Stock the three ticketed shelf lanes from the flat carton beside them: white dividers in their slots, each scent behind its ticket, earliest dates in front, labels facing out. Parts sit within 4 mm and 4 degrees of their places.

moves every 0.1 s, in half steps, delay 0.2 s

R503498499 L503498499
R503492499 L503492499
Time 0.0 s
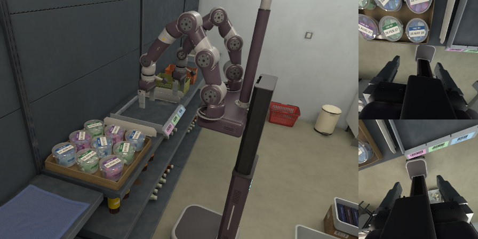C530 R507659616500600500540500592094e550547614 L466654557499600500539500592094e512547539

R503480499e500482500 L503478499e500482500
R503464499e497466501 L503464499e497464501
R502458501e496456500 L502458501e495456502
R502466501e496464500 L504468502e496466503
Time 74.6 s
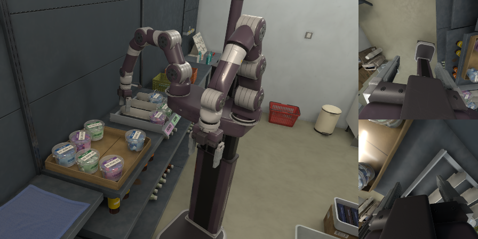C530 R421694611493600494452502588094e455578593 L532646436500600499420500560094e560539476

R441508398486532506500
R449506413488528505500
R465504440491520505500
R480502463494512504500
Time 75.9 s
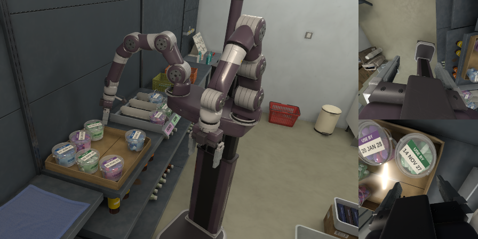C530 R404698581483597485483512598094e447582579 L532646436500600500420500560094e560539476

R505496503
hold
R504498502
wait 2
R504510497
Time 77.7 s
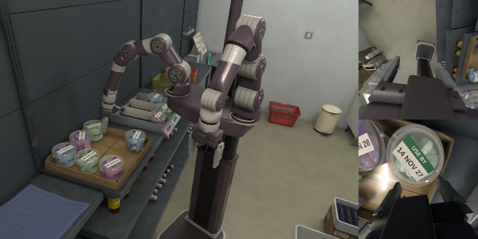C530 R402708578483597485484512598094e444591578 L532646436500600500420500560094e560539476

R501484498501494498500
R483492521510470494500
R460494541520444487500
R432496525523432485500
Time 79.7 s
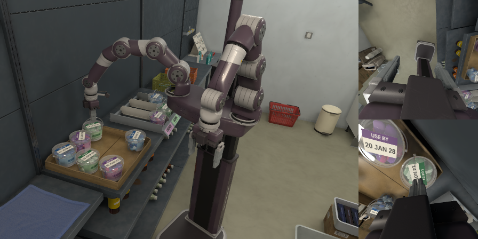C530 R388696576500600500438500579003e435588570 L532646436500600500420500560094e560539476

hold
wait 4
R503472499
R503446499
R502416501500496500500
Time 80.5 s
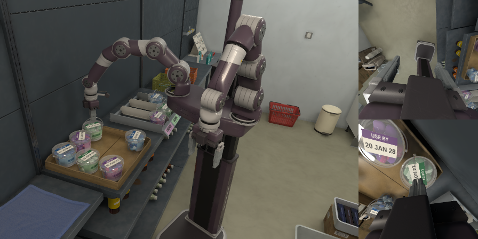C530 R388694576500600500438500579003e436587570 L531646436500600500420500560094e560539476

R506396505500490500500
R523392527499486502500
R543410552500486500500
R563446580500486500500
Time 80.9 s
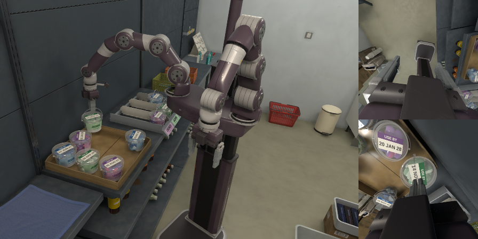C530 R389675578500600500433500575003e442573571 L531646436500600500420500560094e560539476

R575476597500484500500
R583494603500484500500
R584496606501484498500
R585496604501486498500
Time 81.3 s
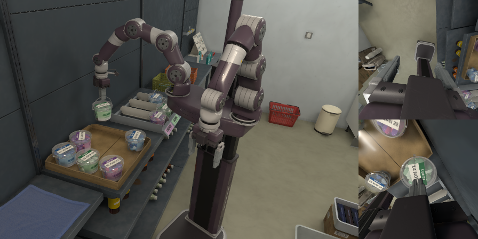C530 R403669597499600499426500567003e452564580 L532646436500600500420500560094e560539476

R585496604500486500500
R585498604502484501500e546500552 Le500500500
R585496604503484499500
R584496606501484498500
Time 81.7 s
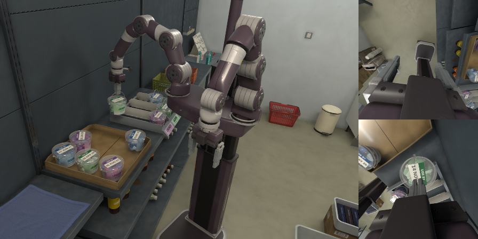C530 R420669619499600499419500558003e461562592 L532646436500600500420500560094e560539476

R584496606500484500500
R582498605502484501500
R583498603502484501500
R583496603502486501500
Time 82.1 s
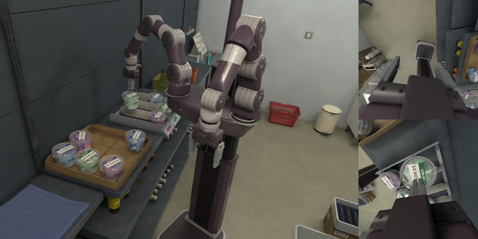C530 R437669641500600499413500548003e469563603 L532646436499600500420500560094e560539476

R583500603501486498500
R575522593501484498500
R562546577502484501500
R540570546502486501500
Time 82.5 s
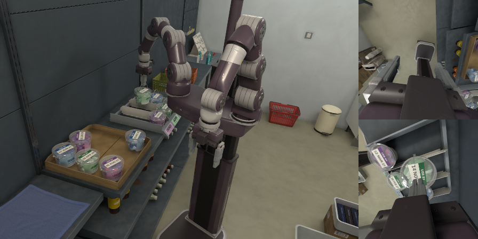C530 R453671661500600499408501538003e477569615 L532646436499600500420500560094e560539476

R516580517503488499500
R504566500503492499500
R500540496500494500500
R502518496
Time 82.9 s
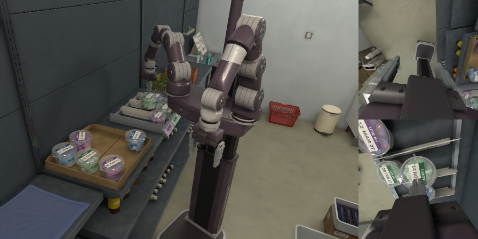C530 R458686668500600500405500531003e478580623 L532645437499600499420500560094e560539476

R502506496
hold
hold
hold
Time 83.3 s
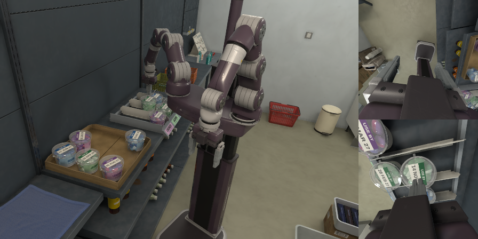C530 R458689668500600500404500529003e477582624 L532646436499600499420500560094e560539476

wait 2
R502498496
hold
R502498496
hold
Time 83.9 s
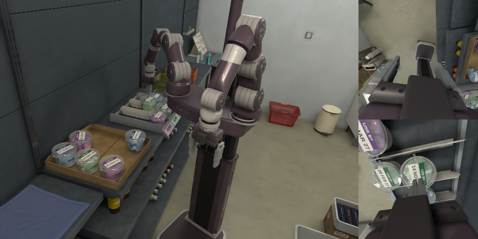C530 R458690668500600500404500529003e477582624 L532646436499600499420500560094e560539476

hold
R503506499
R503516499
R504524497
R503524499502498501500
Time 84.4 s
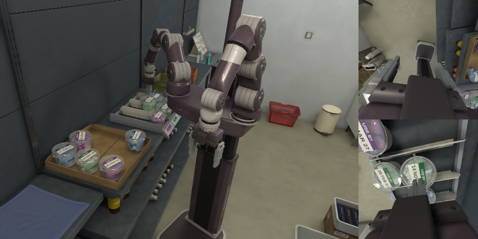C530 R458691667500600499404500529003e477584624 L532646436499600499420500560094e560539476

R503518499
R501508498
R502502496
hold
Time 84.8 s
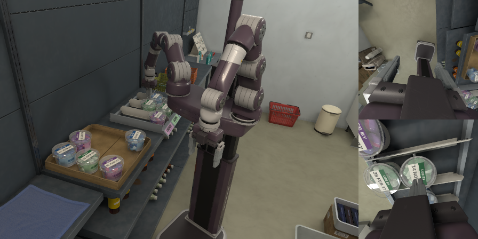C530 R458696668500600500404500528003e477587625 L532646437499600499420500560094e560539476

hold
R502498496500500500519
hold
R501498498
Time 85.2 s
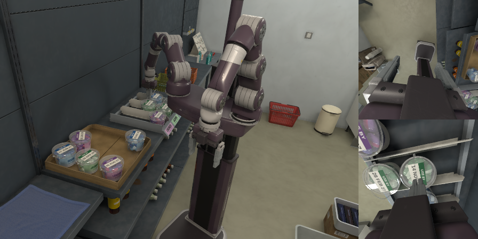C530 R458697668500600500404500528014e477587625 L532646436499600499420500560094e560539476

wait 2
R501496498
R501484494
R499462488
R495452464496504498500
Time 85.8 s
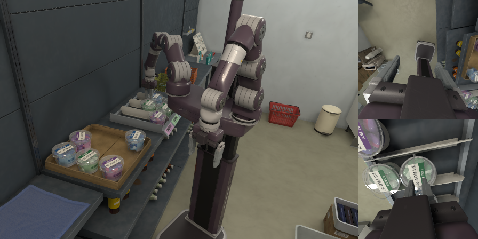C530 R458696668500600500404500528022e477586625 L532646436499600499420500560094e560539476

R488456425491512496500
R481472388487518494540
R476486368484520492540
R473496360482522491540
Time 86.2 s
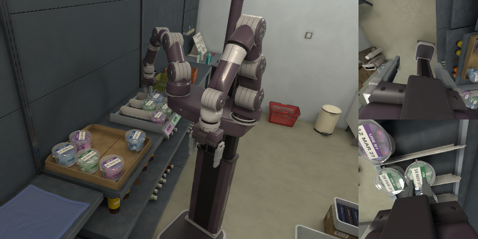C530 R456688657502600497406503534022e475576618 L532646437499600499420500560094e560539476

R474500358483522489540
R476500359483522489500
R476500359481522488500
R476502359481522488500
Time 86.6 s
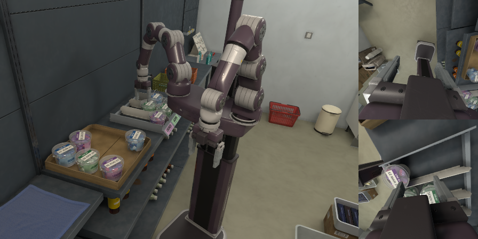C530 R450687628507599485413513547094e468571607 L532646436500600499420500560094e560539476

R477502357484522488500
R478502360484522488500
R478502360484522488500
R477502362484522488500
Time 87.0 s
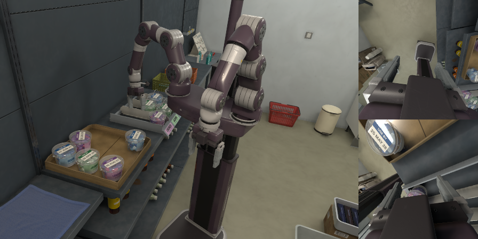C530 R445688599512596473423526558094e459570595 L532646436500600499420500560094e560539476

R474502362485520486500
R475502361483520485500
R474502362483522485500
R475502361486522484500
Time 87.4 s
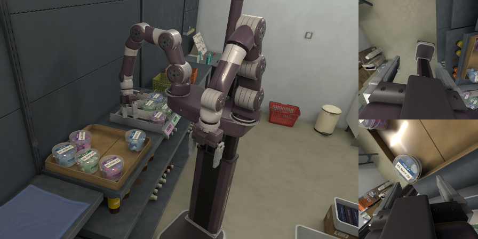C530 R439689570518591462435540565094e451573581 L532646436500600499420500560094e560539476

R476502363486520484500
R475500361486520484500
R474500362484520483500
R475500370486518484500
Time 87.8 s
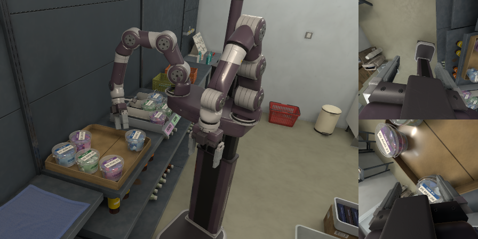C530 R434690541522584451451553569094e445577565 L532646436500600499420500560094e560539476

R478502382487516485500
R483500407490514488500
R490498439493510492500
R494498466494506495500
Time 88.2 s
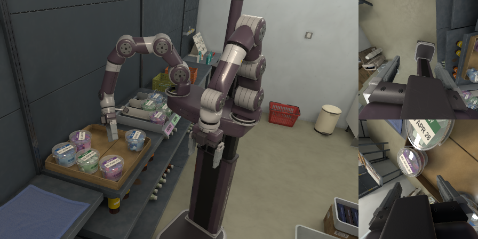C530 R428690514526577442466564569094e441584551 L532646436500600500420500560094e560539476

R499498484
R501498494
hold
R501498498
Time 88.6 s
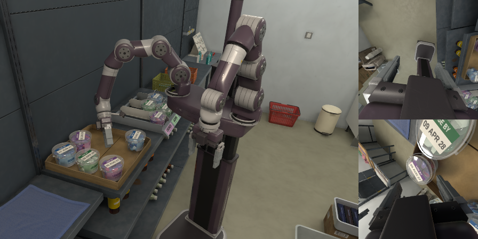C530 R427690508527575439471567569094e441585549 L532646436499600500420500560094e560539476

hold
hold
hold
hold
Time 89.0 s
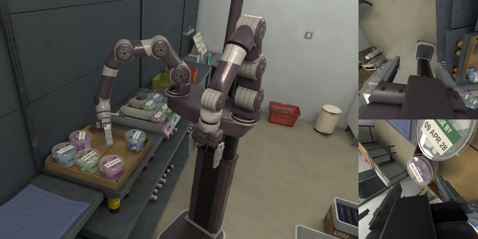C530 R427690507526574439471567568094e441585549 L532646436500600500420500560094e560539476

hold
R504498502
R505498504
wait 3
R506516496
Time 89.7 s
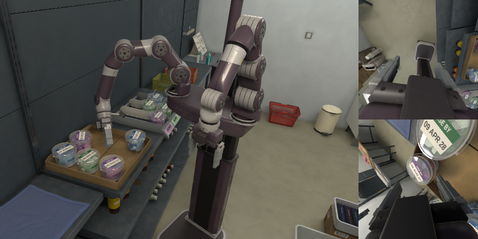C530 R427690508526574439471567568094e441585549 L532646436500600500420500560094e560539476

R509536491
R512548486
R512550484
R513546482
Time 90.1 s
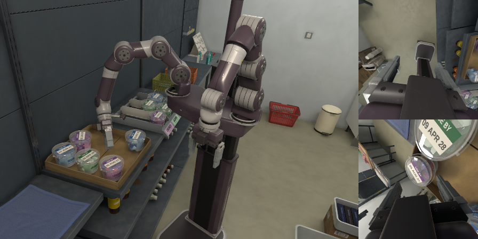C530 R428695506527574439471567568094e440591547 L532646436499600500420500560094e560539476

R514538480
R514532480
R512526479
R510516485
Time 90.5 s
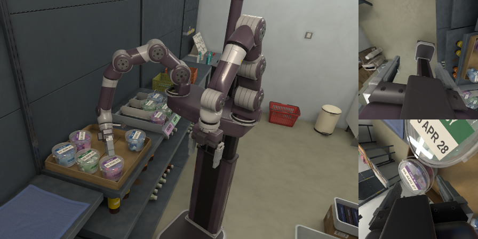C530 R430705502527574438471567568094e439599544 L532646436500600500420500560094e560539476

hold
R503486499
R501472503
R499466506
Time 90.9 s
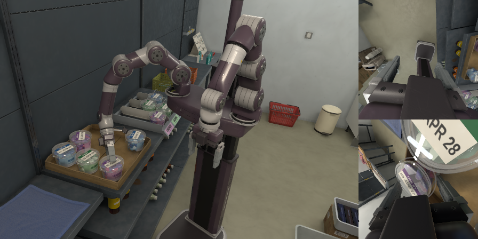C530 R432708499526574439471567568094e440600542 L532646436500600500420500560094e560539476

R501466507
R500466504
R501466503
R502466501
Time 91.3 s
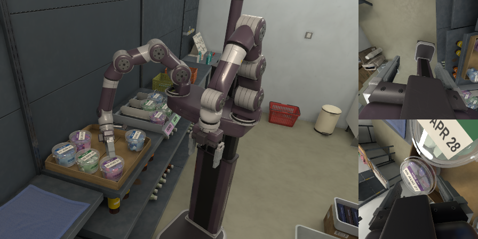C530 R431701500526574438471567568094e441594543 L532646436500600500420500560094e560539476

R504466497502498501500
R511472492512490508500
R519480485522482518500
R521488479531476522500
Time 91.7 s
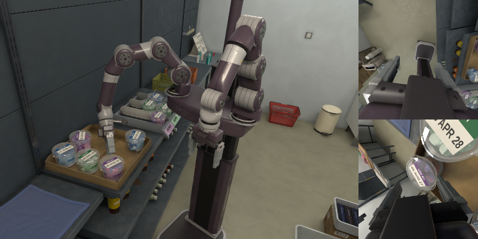C530 R431695500526576440469565569094e443587542 L532646436500600500420500560094e560539476

R520494477536474527496
R517498479538472527500
R515502483538472527477
R504506491538472527500
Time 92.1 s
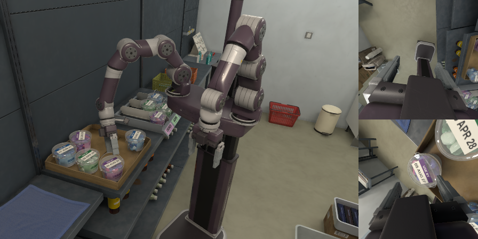C530 R435693496520591464448541575090e451578530 L532646436500600500420500560094e560539476

R496510500536472527466
R488506507529478523500
R486502511521484517460
R491500509512490508500
